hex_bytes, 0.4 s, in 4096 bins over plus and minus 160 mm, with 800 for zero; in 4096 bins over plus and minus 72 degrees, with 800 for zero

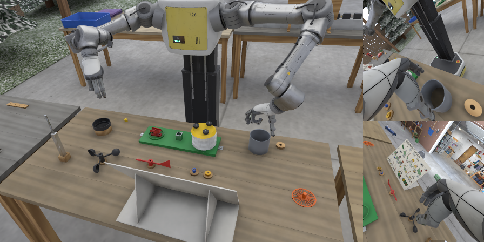R -371 525 953, 0 100 0, 19 0 -98, 33, tips 15 26 134, 25 75 135, 7 75 135, -11 44 71. L 300 720 907, -1 100 1, 67 1 -74, 104, tips 9 11 133, 26 -113 135, 7 -113 135, -11 -43 71. Base. Camera 847, -4 59 81, 100 7 0

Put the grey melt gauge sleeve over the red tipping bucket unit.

7FF801801800800800AF480080080080080080080080080080080080081281C8917FD7FE7DF000800800800800800800800800800800800800800800800
